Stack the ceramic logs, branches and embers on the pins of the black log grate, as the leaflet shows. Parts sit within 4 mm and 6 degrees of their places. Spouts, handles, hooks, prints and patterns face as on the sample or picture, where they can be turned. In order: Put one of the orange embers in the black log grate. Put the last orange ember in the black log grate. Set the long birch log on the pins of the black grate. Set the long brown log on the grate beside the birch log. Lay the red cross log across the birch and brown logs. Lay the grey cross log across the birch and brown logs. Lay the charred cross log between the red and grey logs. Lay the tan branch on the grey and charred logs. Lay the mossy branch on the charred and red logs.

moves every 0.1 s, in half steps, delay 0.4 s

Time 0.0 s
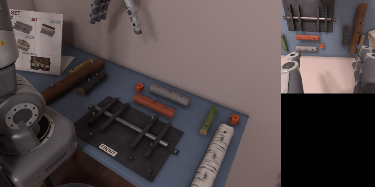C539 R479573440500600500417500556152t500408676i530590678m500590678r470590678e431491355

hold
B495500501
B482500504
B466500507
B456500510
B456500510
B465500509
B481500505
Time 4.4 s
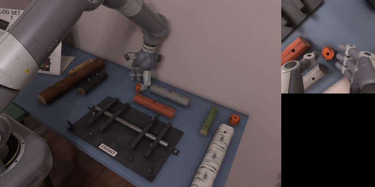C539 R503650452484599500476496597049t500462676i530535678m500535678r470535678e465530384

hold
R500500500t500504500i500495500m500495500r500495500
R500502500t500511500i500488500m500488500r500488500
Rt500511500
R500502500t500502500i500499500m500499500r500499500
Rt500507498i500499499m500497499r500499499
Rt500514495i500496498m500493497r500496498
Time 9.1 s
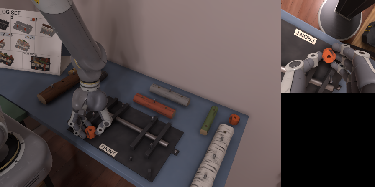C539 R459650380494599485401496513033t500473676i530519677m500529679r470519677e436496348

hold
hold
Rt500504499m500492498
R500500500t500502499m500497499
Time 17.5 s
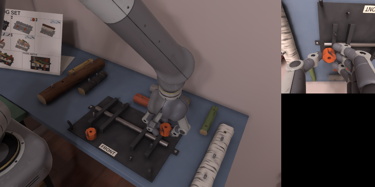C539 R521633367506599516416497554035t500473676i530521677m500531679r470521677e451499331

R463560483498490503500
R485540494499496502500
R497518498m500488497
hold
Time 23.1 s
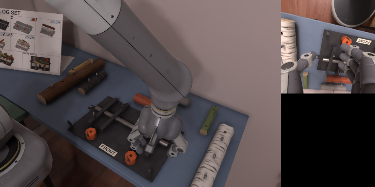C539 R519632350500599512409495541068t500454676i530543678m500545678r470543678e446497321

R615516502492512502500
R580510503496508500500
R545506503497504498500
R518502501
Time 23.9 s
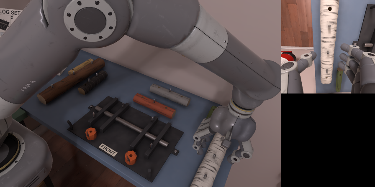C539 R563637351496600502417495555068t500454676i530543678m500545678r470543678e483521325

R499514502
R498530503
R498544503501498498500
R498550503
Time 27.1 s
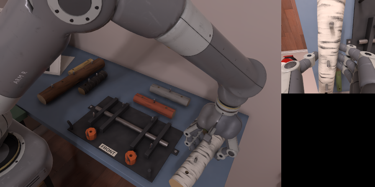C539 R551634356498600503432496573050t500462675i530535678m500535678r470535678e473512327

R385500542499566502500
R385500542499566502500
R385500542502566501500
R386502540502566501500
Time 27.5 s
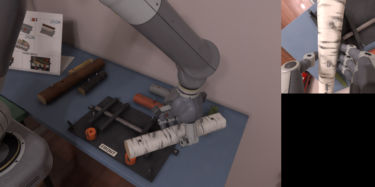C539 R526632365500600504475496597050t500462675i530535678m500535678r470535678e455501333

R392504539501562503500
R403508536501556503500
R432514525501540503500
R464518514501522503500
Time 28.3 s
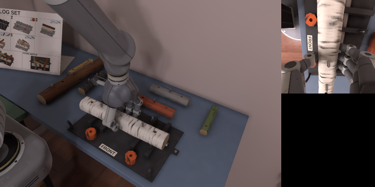C539 R486636379503600503553496585050t500462675i530535678m500535678r470535678e431493337

hold
R500498500
R500500500501498498500
R503504499
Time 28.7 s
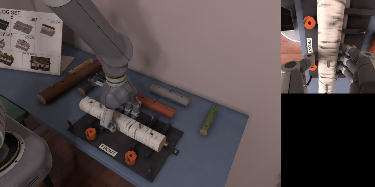C539 R485637380503600503555496584050t500462675i530535678m500535678r470535678e432493338

R501506498
R500508500
R499506502
R500506500
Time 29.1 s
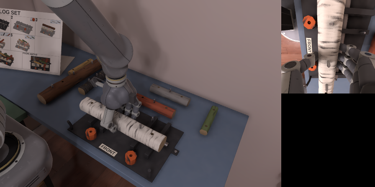C539 R485638380503600504554495584050t500462675i530535678m500535678r470535678e432493338

R500506500
R500506500
R500506500
R500506500
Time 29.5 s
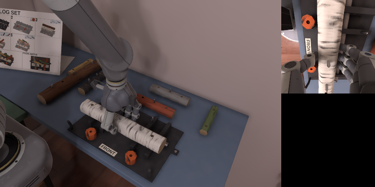C539 R485640380503600504554495584050t500462675i530535678m500535678r470535678e434494339

R500506500
R498508499
R498506499
R500502500
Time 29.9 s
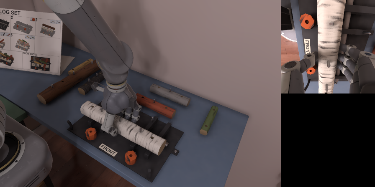C539 R485643380503600504554495584050t500462675i530535678m500535678r470535678e437495341

hold
hold
R501500498t500516496i500491498m500491498r500491498
Rt500505499i500497499m500497499r500497499
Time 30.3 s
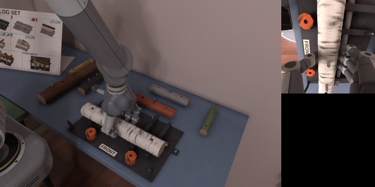C539 R485645380503600504554495584050t500462675i530535678m500535678r470535678e438495341

R498498499t500499500i500501500m500501500r500501500
R498496499t500498500i500502500m500502500r500502500
R498486499t500497500i500503500m500503500r500503500
R497470501500502500500t500496500i500504500m500504500r500504500
R486442513500508500500t500493500i500506500m500507500r500507500
R472420532502518501500t500494500m500505500
R450420561502532501500t500496500r500504500
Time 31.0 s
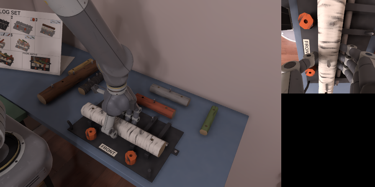C539 R485645380503600504554495584054t500460675i530538678m500538678r470537678e438495341

R434440582501544498500
R431470590501548498500
R434494589502548501500
R436508585502546501500
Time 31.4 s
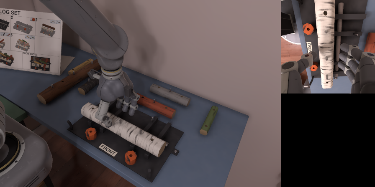C539 R479629387504600504565494575066t500454675i530543678m500543678r470544678e424492336

R436512585503546499500
R435510587503546499500
R434510589503548499500
R435512592501548498500e526518562
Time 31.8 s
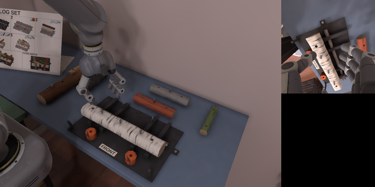C539 R466625404506600503586493551066t500454675i530544678m500544678r470544678e421491338

R430512596501550498500e523524571
R425512600502554497500e513528581
R423512603502554497500e500534588
R423514603501554498500e491540590
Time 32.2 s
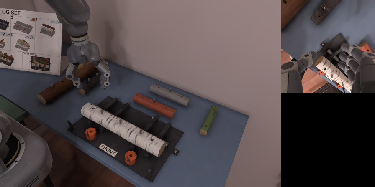C539 R450628426509600500599491513066t500454675i530544678m500544678r470544678e428495352

R427516601501554498500e484546590
R431518594502552497500e480550586
R448524569501538498500e482542566
R472526539501522498500
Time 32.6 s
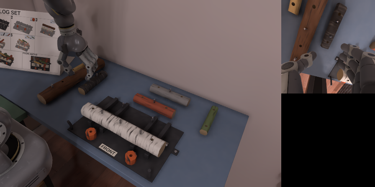C539 R435630446511599497597489478066t500454675i530544678m500544678r470544678e429500367

R491516516503510499500
R500506504
hold
hold
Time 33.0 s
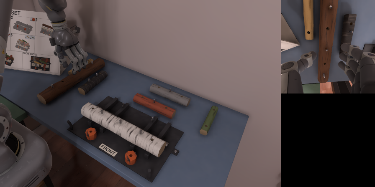C539 R422636464511599492583487446066t500454675i530544678m500544678r470544678e424512388

R502514497
R505530496
R506544497499498502500
R505550496
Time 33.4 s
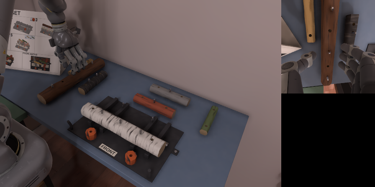C539 R422637465511599493582487445066t500454675i530544678m500544678r470544678e424513388

R505548496
R504538498
R504524498
R502514497
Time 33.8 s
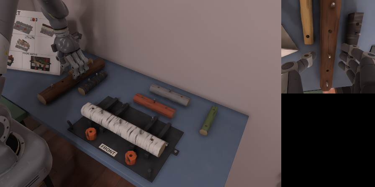C539 R423644464510599493583488445066t500454675i530544678m500544678r470544678e425515390

R501506498
hold
hold
hold
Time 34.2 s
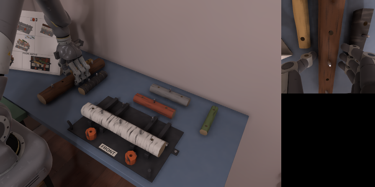C539 R423651463510599493583488446066t500454675i530544678m500544678r470544678e426518394

R500500500t500508500i500492500m500491500r500492500
R500502500t500512500i500488500m500488500r500488500
Ri500488500m500488500r500488500
R501502498t500502500i500499500m500498500r500499500
Rt500509498i500497499m500496499r500497499
Rt500517496i500493498m500492498r500493498
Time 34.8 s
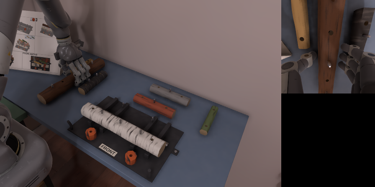C539 R423652463510599493583488445065t500455675i530543678m500543678r470543678e426519394

Rt500522494i500490498m500489497r500490498
Rr500491498
R500498500t500522494i500488498m500487497r500489498
R500490500
R502474497
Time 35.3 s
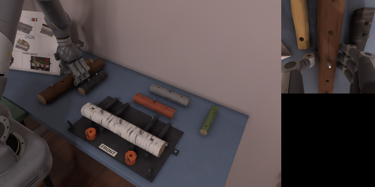C539 R423652463510599493583488445050t500462675i530535678m500535678r470535678e426519394

R513436489503492499500
R529406478503482499500e513448438
R551394460500470500500
R572406445497460501500
R585430434500450500500
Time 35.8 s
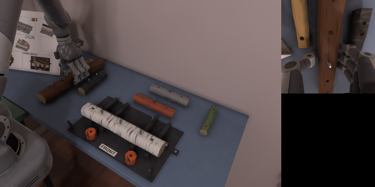C539 R424649463510599493583488446050t500462675i530535678m500535678r470535678e426518393

R593452425500446500500
R597468422498444499500
R598474423498442499500
R595476426500444500500
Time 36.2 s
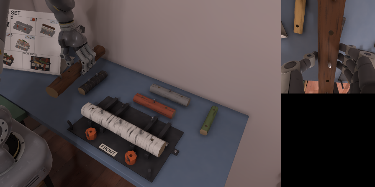C539 R439628451512599498596488474050t500462675i530535678m500535678r470535678e430503372

R595478426500446500500
R592486426498446499500
R590494430497448498500
R589514431498448499500
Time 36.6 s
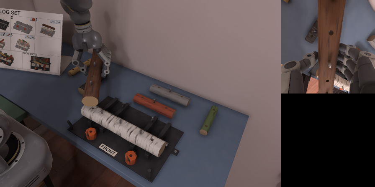C539 R458623437512599502599488512050t500462675i530535678m500535678r470535678e431498359

R590542430500448500500
R590558430498448499500e564516486
R586560432498450499500e573522482
R565544448501460498500e557518485
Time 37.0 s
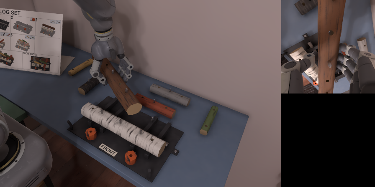C539 R478622421511599507586487550050t500462675i530535678m500535678r470535678e432494347

R540522468501476498500e534512490
R516506484499488497500e515506495
Re501502498
R500494500500500500500
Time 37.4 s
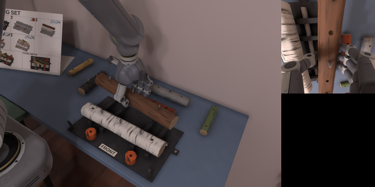C539 R497635406507599510561488578050t500462675i530535678m500535678r470535678e445498344

hold
hold
hold
hold
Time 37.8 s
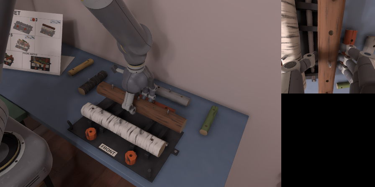C539 R501638403507599511554487583050t500462675i530535678m500535678r470535678e451500342

hold
R498494499
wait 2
R498496499
R497498498501498498500
R495498497502498497500
R497500498
R498504499
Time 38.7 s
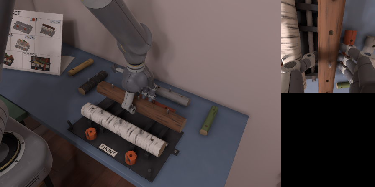C539 R501637403507599511554487583050t500462675i530535678m500535678r470535678e450500342

R498508499
R498506499
R498506499
R500506500
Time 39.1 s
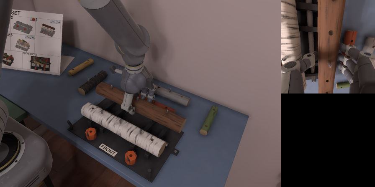C539 R500638403508599512553486583050t500462675i530535678m500535678r470535678e450499342

R500506500
R500506500
R498506499
R498506499
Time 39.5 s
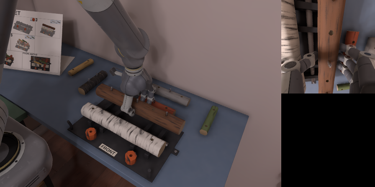C539 R500641403508599512553486583050t500462675i530535678m500535678r470535678e452500343

R500506500
R500506500
hold
R499500497
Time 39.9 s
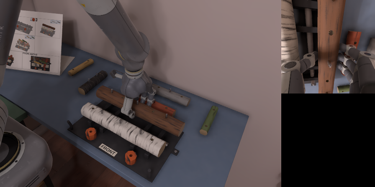C539 R500643403508599512553486583050t500462675i530535678m500535678r470535678e453501344

hold
hold
R498502499t500514497i500492498m500492498r500493498
Rt500503500i500498500m500498500r500498500
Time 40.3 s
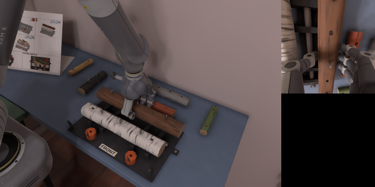C539 R500645403508599512553486583050t500462675i530535678m500535678r470535678e454502344

R498500499t500499500i500501500m500501500r500501500
R498498499t500497500i500502500m500502500r500502500
R499490497t500496500i500503500m500503500r500503500
R498478496t500495500i500506500m500506500r500506500
R499452497t500494500
R504428505499500502500t500497500
R520420521493502505500
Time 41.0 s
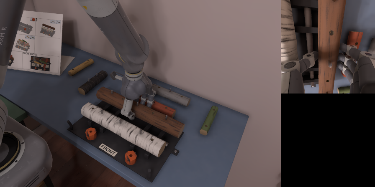C539 R500644403508599512553486583055t500460676i530538678m500538679r470538678e453501344

R537428540488502509500
R551460560483500513500
R557496566480500514500
R557542566481500512500
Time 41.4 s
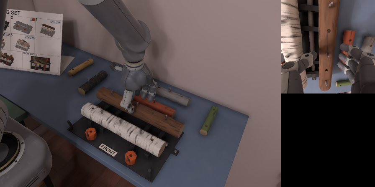C539 R500633403507599511554487583064t500455676i530543678m500543679r470542678e448498341

R549570559485500510500
R535560539490500506500
R518534520495500501500
R505514507
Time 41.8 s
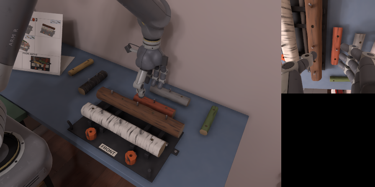C539 R511626415498600498555503584064t500455676i530543678m500543679r470543678e457504349

hold
R500502500500500500500
hold
hold
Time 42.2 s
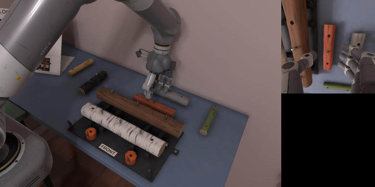C539 R517637423494599491555511583064t500455676i530543678m500543679r470543678e471518361

R500514500t500504501i500496500m500495500r500495500
R498530499t500505501i500495500m500494500
R499544497i500495500r500495500
R498548496t500503499i500498499m500498499r500498499
R498546496t500507498i500496499m500496499r500496499
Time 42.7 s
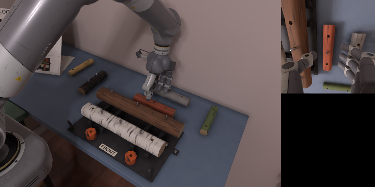C539 R518638423494599491555511583064t500455676i530543678m500543679r470543678e471518361

R498536496t500501500i500499500m500499500r500499500
R498524496
R498514499m500501500
Rt500499500
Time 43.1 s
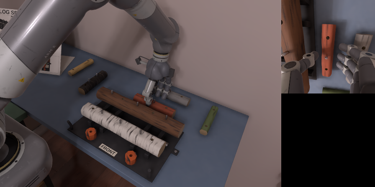C539 R517648422493599491554512583054t500460676i530538678m500537678r470538678e474522364

hold
hold
R500500500t500505500i500496500m500496500r500495500
R500502500t500512500i500488500m500488500r500488500
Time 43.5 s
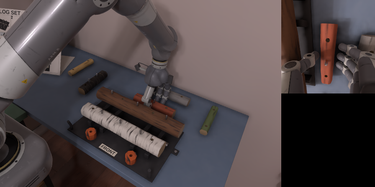C539 R517652422494599491555511583052t500461676i530537678m500537678r470537678e475524365

Rt500512500i500488500r500488500
R498502499t500502500i500499500m500499500r500499500
R500502500t500506498i500499499m500499499r500498499
Rt500514495i500495498m500495498r500494498
Rt500520493i500491497m500491497r500490497
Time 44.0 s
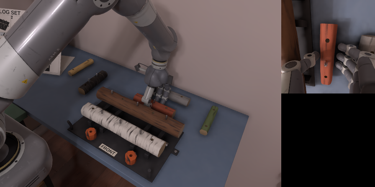C539 R517653422494599491555511583046t500465676i530534678m500533678r470533678e475524365

hold
R500498500t500520493i500489497m500488497r500488496
R500486500r500488497
R499468497500498500500
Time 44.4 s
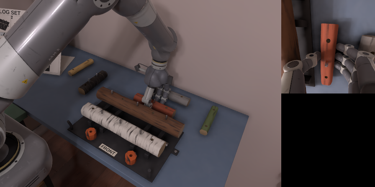C539 R517653422494599491555511583037t500469675i530530678m500530678r470529678e475524365

R500434488500492500500
R498402476500482500500
R496388451500462500500
R492392426500444500500
R491418412498432499500e448442426
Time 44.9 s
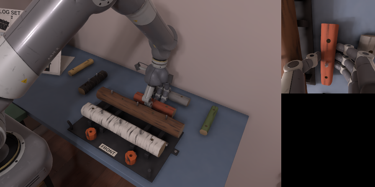C539 R517648421494599491553511584036t500470675i530529678m500529677r470529678e472520362

R490446406497426501500e450452431
R493472405497426501500
R493490405497426501500
R489510408497428501500
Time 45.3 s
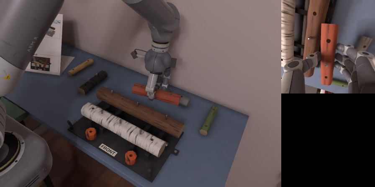C539 R516628411497599490530510595036t500470675i530529678m500529677r470529678e464509352

R491528416499434502500
R493534440500454500500
R497528466500474500500
R498514487498488499500
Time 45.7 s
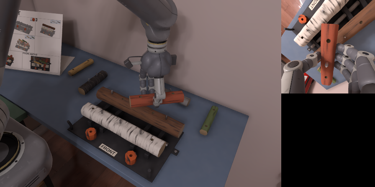C539 R514620391504599489474511596036t500470675i530529678m500529677r470529678e452500339

R500504496
hold
R500498500
hold
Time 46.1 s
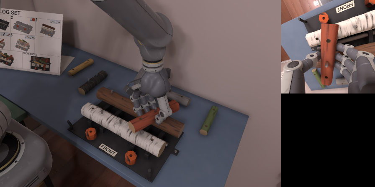C539 R513627377507599492441511580036t500470675i530529678m500529677r470529678e448497333

R500502500501500503500
R499504497
R501506498
R500508500
R500508500
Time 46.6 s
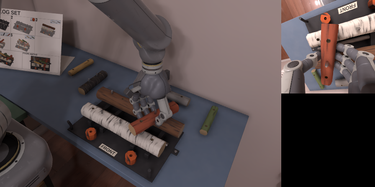C539 R513628377508599491440512579036t500470675i530529678m500529677r470529678e448498333

R500508500
R498508499
R498510499
R500510500
